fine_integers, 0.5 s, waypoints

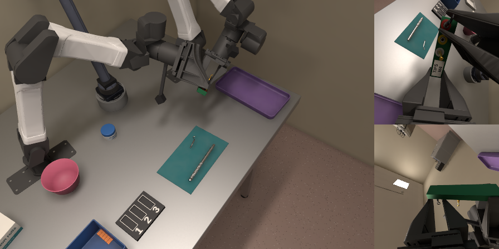R 300 139 989, 93 35 -9, -31 67 -67, 20. L 252 185 930, 5 -76 -65, -83 -39 39, 25. Camera 710 -277 1604, -46 38 -80, 69 73 -4
30029,13941,98935,-8707,14241,-2909,1983,25247,18451,93026,20791,-10921,5558,2545

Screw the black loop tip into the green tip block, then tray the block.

29759,14498,99082,-10257,14774,-1140,1983,27197,18947,92475,19482,-13395,6484,1545
